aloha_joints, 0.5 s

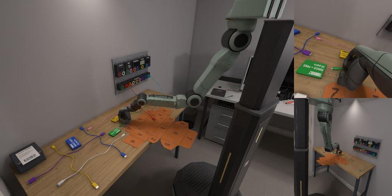R joints -53 21 73 -14 -56 52, 497 527 18, -7 31 -95, 98 19 -1, 9, tips 22 36 128, 23 77 131, 8 53 90, -14 49 79. Torso joints 718. Base. Camera -363 879 689, 74 -50 -45, -56 -83 0
[-0.920, 0.359, 1.280, -0.252, -0.977, 0.904, 0.08, 0.022, 0.036, 0.128, 0.023, 0.077, 0.131, 0.008, 0.053, 0.090, -0.014, 0.049, 0.079, 0.718, 0.000, 0.000, 0.000]

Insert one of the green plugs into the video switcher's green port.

[-0.972, 0.301, 1.349, -0.460, -1.035, 1.349, 0.08, 0.022, 0.036, 0.128, 0.023, 0.077, 0.130, 0.008, 0.053, 0.090, -0.014, 0.048, 0.079, 0.718, 0.000, 0.000, 0.000]
